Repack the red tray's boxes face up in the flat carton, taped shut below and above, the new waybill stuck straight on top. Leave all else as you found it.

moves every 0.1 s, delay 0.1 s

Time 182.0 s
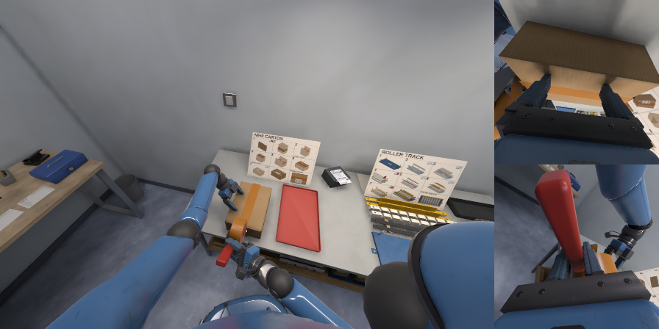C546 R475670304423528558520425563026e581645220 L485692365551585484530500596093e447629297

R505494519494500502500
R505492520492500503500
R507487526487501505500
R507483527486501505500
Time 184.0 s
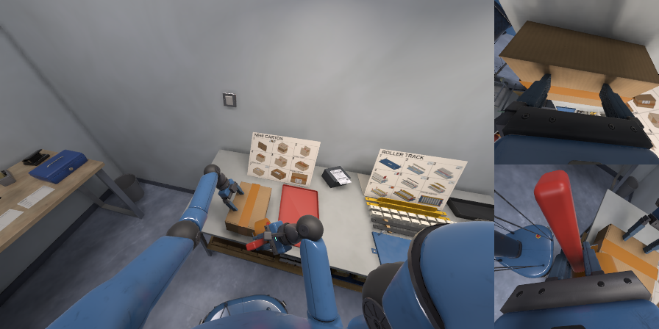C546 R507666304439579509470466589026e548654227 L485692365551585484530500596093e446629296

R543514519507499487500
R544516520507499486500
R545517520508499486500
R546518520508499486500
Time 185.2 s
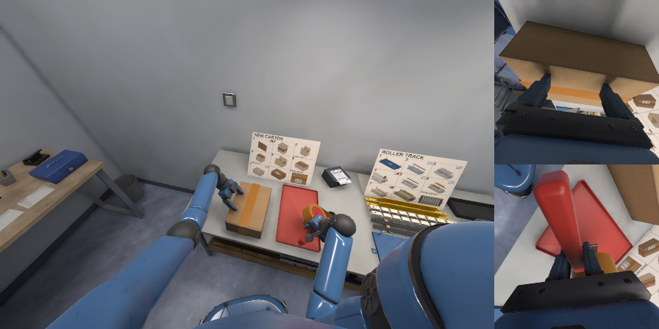C546 R569691326487594532441467573026e541656238 L485692365551585484530500596093e446629296

R561521506503489485500
R561520505502489485500
R562519505502489485500
R563519505502488486500
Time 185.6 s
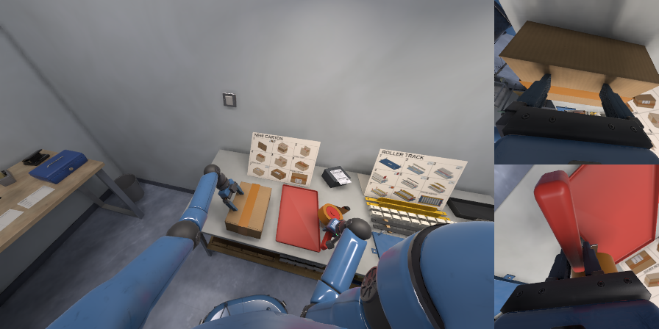C546 R596700328501594535423478560026e544657246 L485692365551585484530500596093e446629296

R562518506501488486500
R562517506501489486500
R556518506502491488500
R547520505502492490500
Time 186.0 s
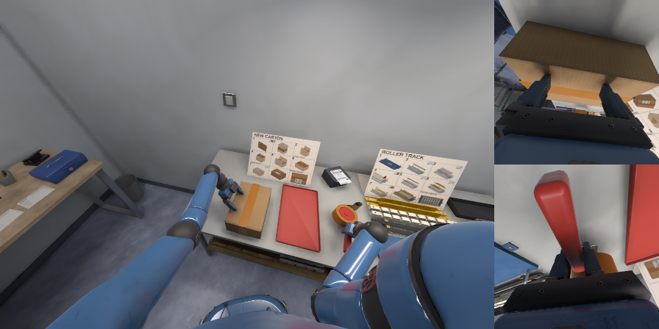C546 R623708330512592537411493546026e553656256 L485692365551585484530500596093e446629296

R529521504501495493500
R512521503501498496526
R502514502
hold
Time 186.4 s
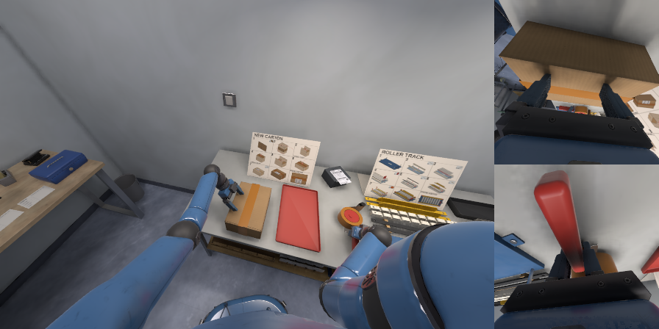C546 R633718331517591538408500540026e560655260 L484692365551585484530500596093e446629296

hold
hold
hold
hold
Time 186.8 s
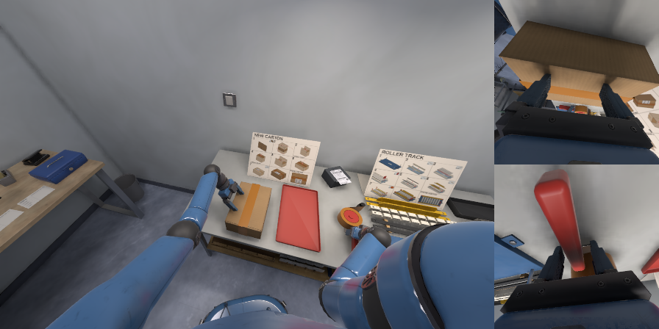C546 R633718331517591539408500540052e560655260 L485692365551585484530500596093e446629296

hold
hold
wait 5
R496483495 L497501501
R492465491500500501472 L493492501
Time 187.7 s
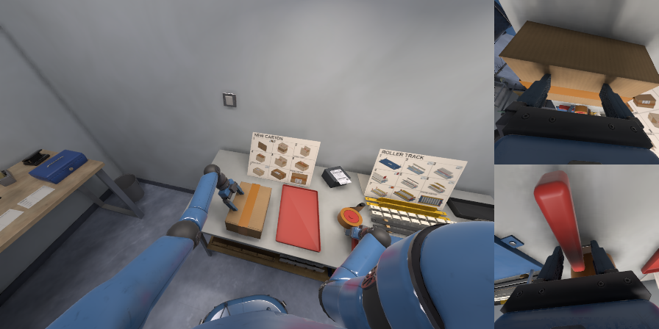C546 R633717330517591539408500540052e560655260 L485692365551585484530500596093e446629296

R488454504502502503500 L487479501
R485450521504504505500 L483471497501500500500
R484450534505505506500 L480477487504500500500
R483454543506505508500 L478489475506500501500
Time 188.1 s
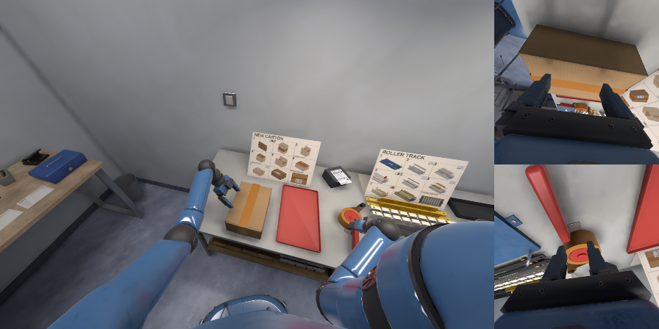C546 R628697334514590542410494544032e558656258 L479683364551585486529499596094e445632293

R482457548508506511500 L477497469506500501500
R479459550510508515500 L478499468506500501500
R475462551512510519500 L477501468506500501500
R472464552514512522500 L477501467507500501500
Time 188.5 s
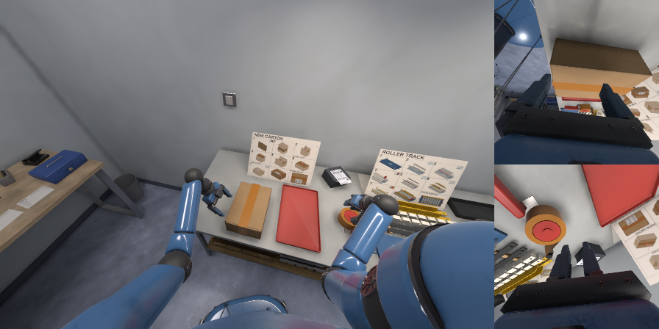C546 R619678355503585552419472551024e564653267 L469681351549587495529489595094e440644277

R471465552515513524500 L477501467507500501500
R471465553516513525500 L477500467506501501500
R472465553516512525500 L477500468506501501500
R474464553516512524500 L478501469506500502500
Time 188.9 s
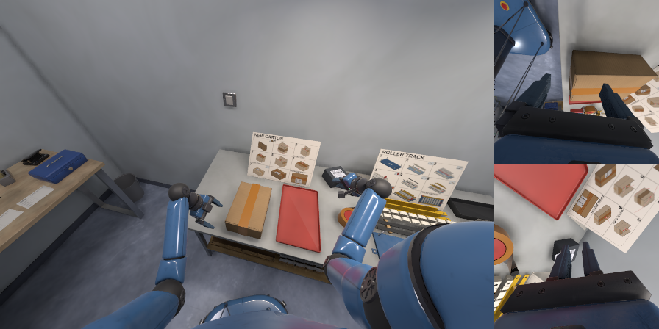C546 R606663378487570571447435554024e568650276 L458681337548588504529480593094e437652260

R475464552514511523500 L479501471506500502500
R477464550513510521500 L481500473506500501500
R481468543511508518500 L484500478504500500500
R486475533509507514500 L487501482503500500500
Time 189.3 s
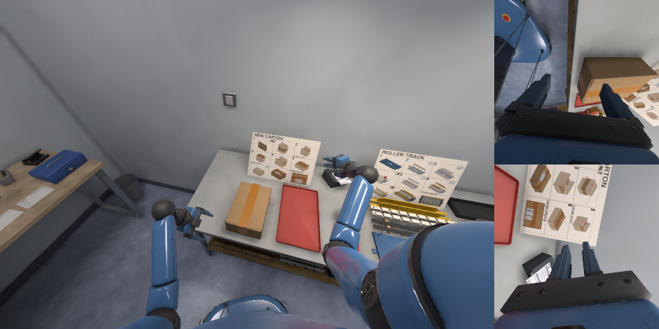C546 R596648401479549585480413545024e569646285 L449681324546588513529471591094e437656244

R493486518505504508500 L493501490502501501500
R498495506
hold
hold
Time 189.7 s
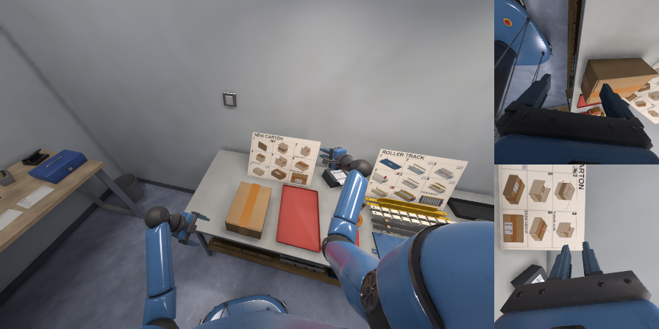C546 R593642407479541589491409540024e569644289 L447682321546588514530469590094e438657239

hold
hold
R500500499
R500500498
R500499498
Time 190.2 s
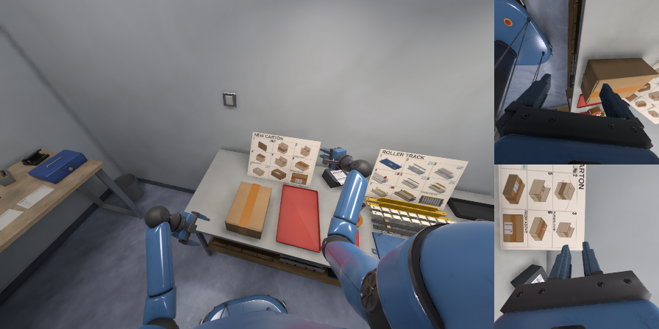C546 R593642407479541589491409540024e569644289 L447682321546588514530470590094e438657239

hold
hold
B499500500
B498498500
B495493500
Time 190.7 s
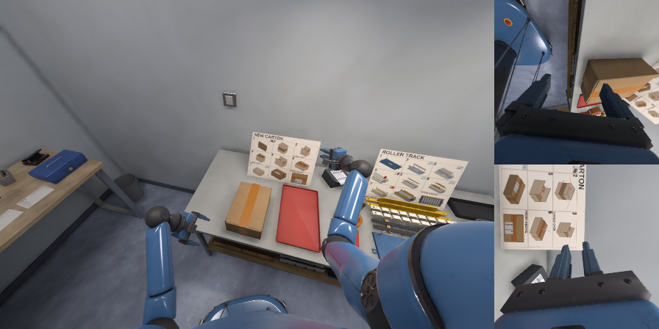C546 R593642407479541589491409540024e569644289 L447682321546588514530470590094e438656239

R501500499 L501499499 B490486500
B486480500
B482475500
B479471500
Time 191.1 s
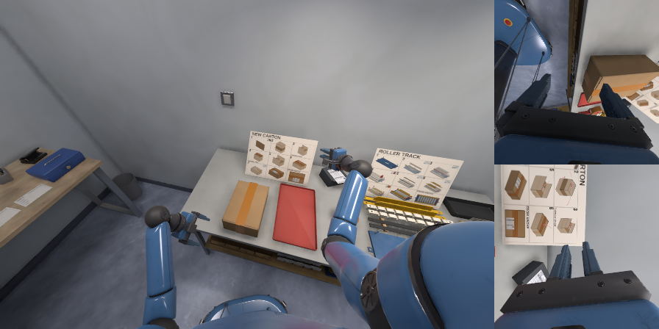C546 R593642407479541589491409540024e570644288 L447682320546588514530470590094e439656238

B477467500
R500499499501500500500 B475464500
B473462500
B472461500
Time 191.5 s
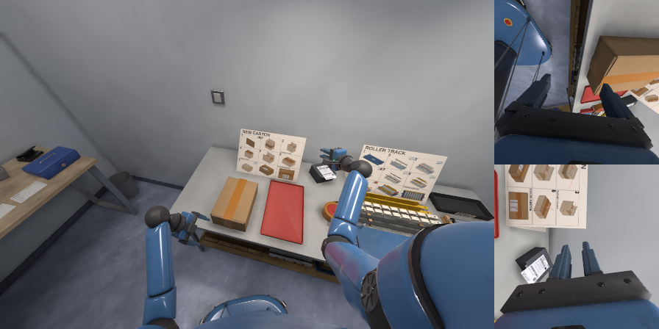C546 R593642407479541589491409540024e569644289 L447682321546588514530470590094e438657239

B473461500
B473462500
B474464499
B476466499
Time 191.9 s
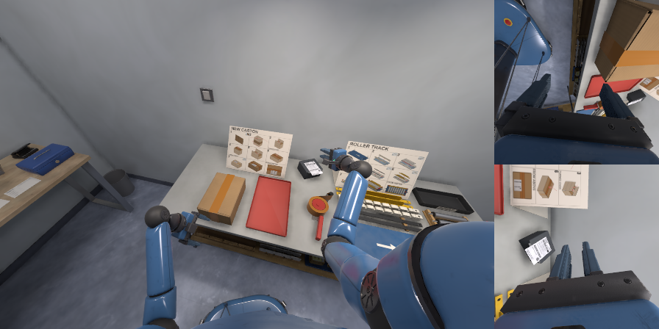C546 R593642407479540589491409539024e568644289 L447682321545588514530470590094e437657239

B479470500
B482475500
B486480500
B490486500
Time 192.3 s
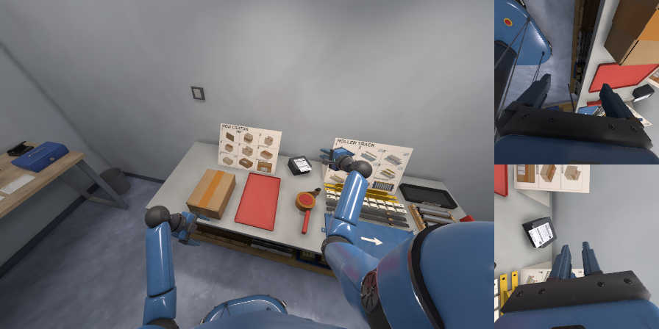C546 R593642407479540589491409539024e568644289 L446681321545588514530470590094e437657239

B495492500
hold
hold
hold
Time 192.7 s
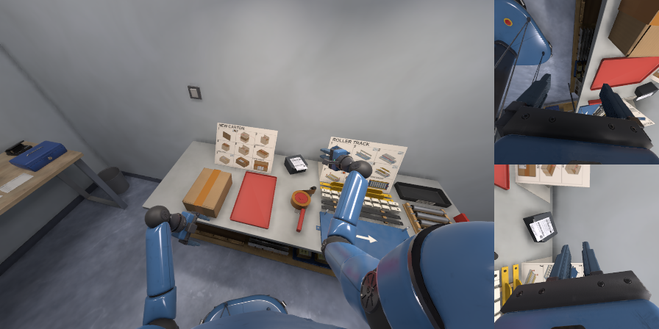C546 R593642407479540589491409539024e568644289 L446681321545588514530470590094e437657239

hold
hold
hold
hold
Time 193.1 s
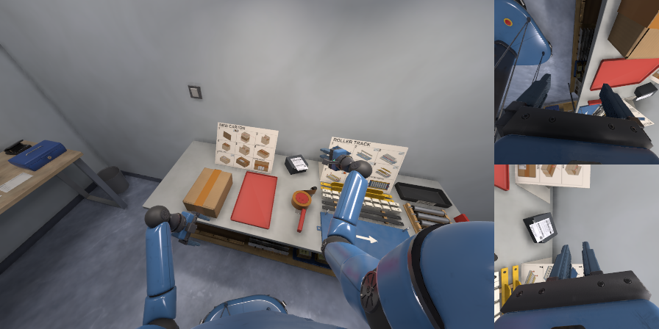C546 R593642407479541589491409540024e569644288 L447682321546588514530470590094e438656239

hold
hold
R499500500 L499501500
R500504500e500504500 L500504500e500504500
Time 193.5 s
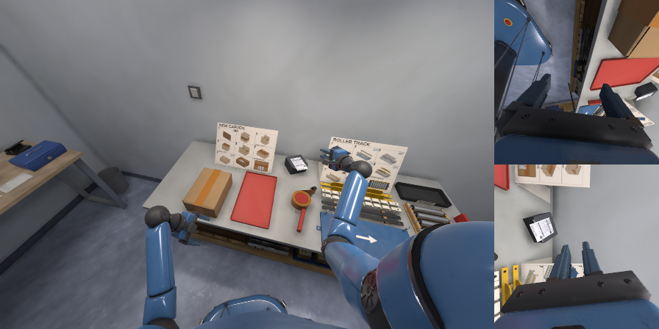C546 R593642407479541589491409540024e568644288 L447682321546588514530470590094e438656239

R501510499e500511500 L501509499e500511500
R501516499e500517500 L501515499e500517500
R500520500e500520500 L500521500e500520500
R499525501e499521499 L499525501e500521499
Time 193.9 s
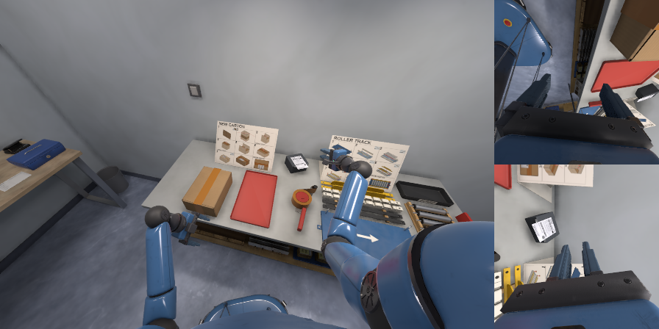C546 R593643407479541589491409540024e568645288 L447682321545588514530470590094e438657239

R499526500e499521499 L499526500e500521499
R500522500e500521499 L500522500e500521499
R501519500e500520500 L500520500e500521500
R501519500e500520500 L500519500e500520500
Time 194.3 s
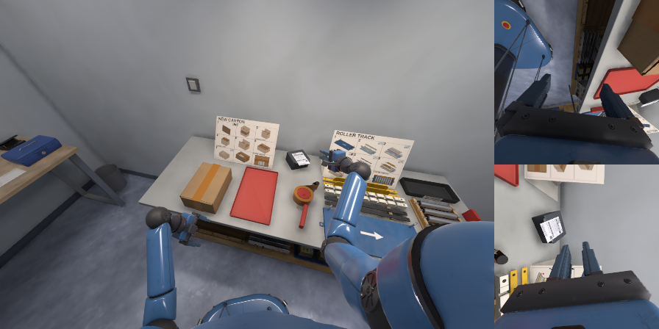C546 R593644407479541589491409540024e568645288 L447684320546588514530470590094e438657238

R500519500e500520500 L500519500e500520500
R500519500e500520500 L500519500e500520500
R500519500e500520500 L500520500e500520500
R500520499e500520500 L500520500e500520500
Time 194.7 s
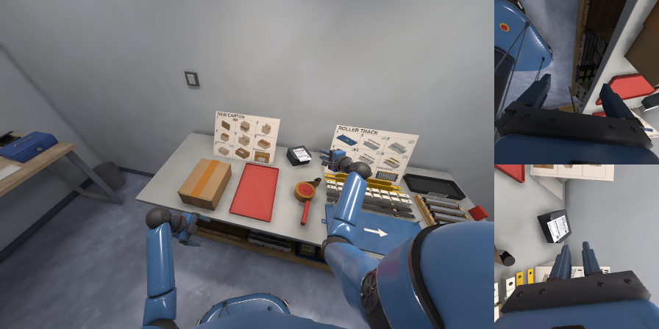C546 R593644407479541589491409540024e568645288 L447683321546588514530470590094e438657238

R500520499e500520500 L500520500e500520500
R500519500e500520500 L500519500e500520500
R500518500e500520501 L500518500e500520500
R500519500e500520500 L500519500e500520500
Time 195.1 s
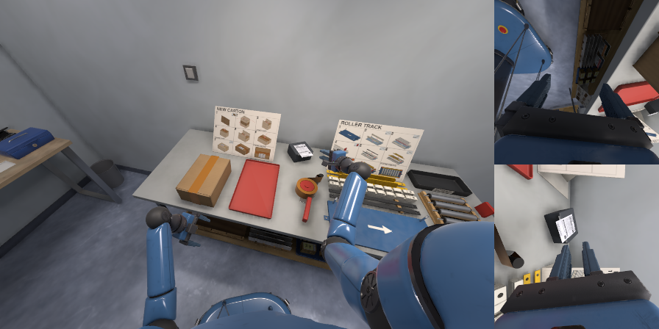C546 R593644407479541589491409540024e568645288 L447684321546588514530470590094e438657238

R500519500e500520500 L500519500e500520500
R500519500e500520500 L500519499e500520500
R500516500e500520501 L500516499e500520501
R500511500e501517501 L500512500e500518502
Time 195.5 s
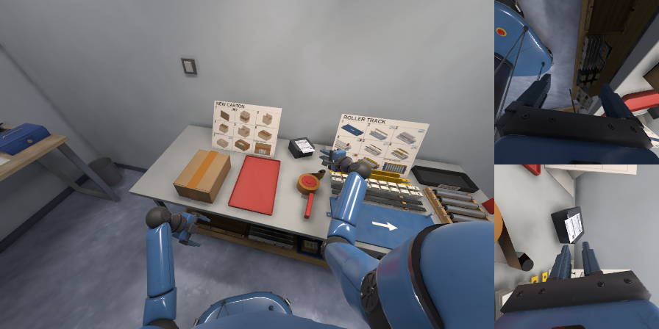C546 R593644407479541589491409540024e568645288 L447683321546588514530470590094e438657238

R500505500e500509501 Le500510502
hold
L500501499
hold
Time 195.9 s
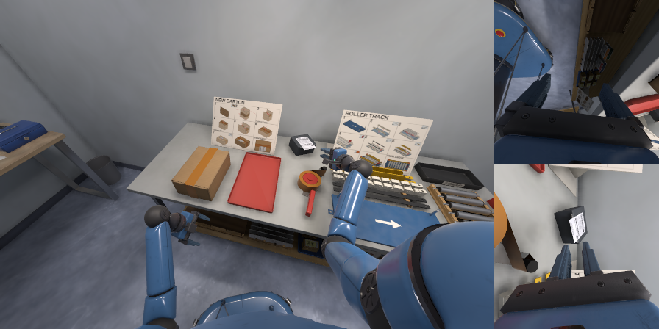C546 R593642407479540589491409539024e569644288 L447681321545588514530470590094e438656239

R500501499
hold
R499502504 L489500502499499500500
R499504509 L474501504498498499500
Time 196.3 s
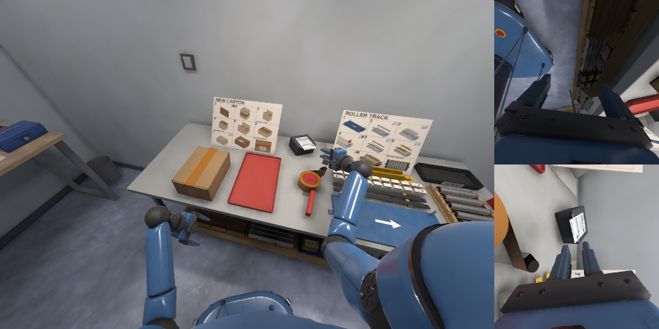C546 R593642407479541589491409540024e569644288 L447682321545588514530470590094e438657239

R497506515 L457501507499495499500
R496508519501500499500 L445501508501492500500
R496510519 L440500507502491502500
R497512516500500500500 L441499506502491504500
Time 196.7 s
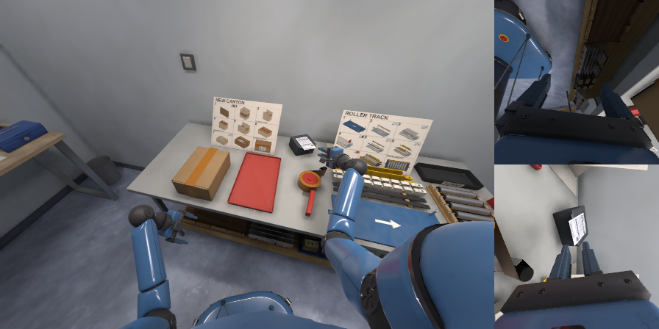C546 R592645413479540589490408539024e569642292 L429682323546587517523470593094e434656244

R497511513 L449498505501492505500
R497510510499501500500 L460499503500494504500
R498507506 L476499502500497503500
R500503502500500500500 L491500501
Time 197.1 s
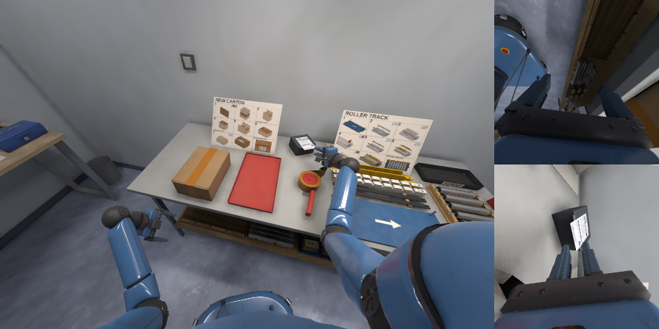C546 R591650419479541589491409540024e569640296 L407682325539589523514470594094e427654249

L499500500
hold
hold
hold
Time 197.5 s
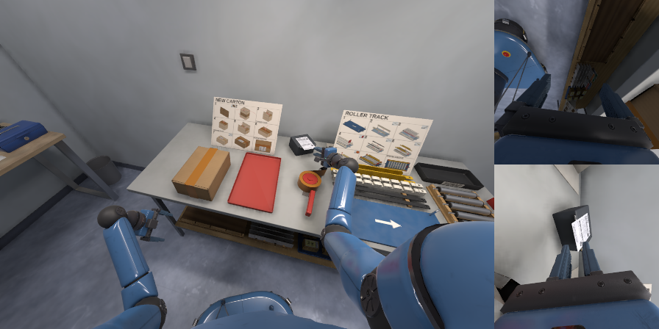C546 R591651420479541589491409540024e569640296 L405681326537590523514470594094e426654250

R500499500
R500499501 L501500500
hold
hold
hold
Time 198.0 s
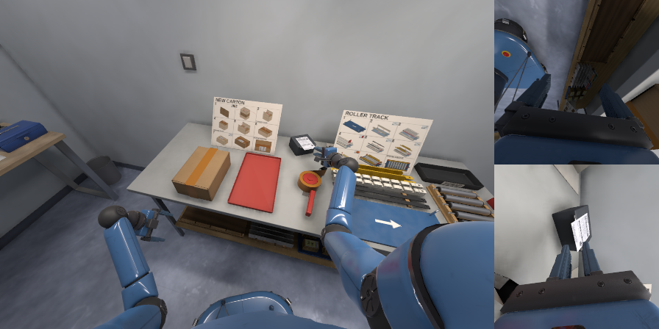C546 R591651420479541589491409540024e569640296 L405682326537590523514470594094e427654249

R496506515500499500500
R492512530500498500500
R491514531
R494512524500500500476 L500500501
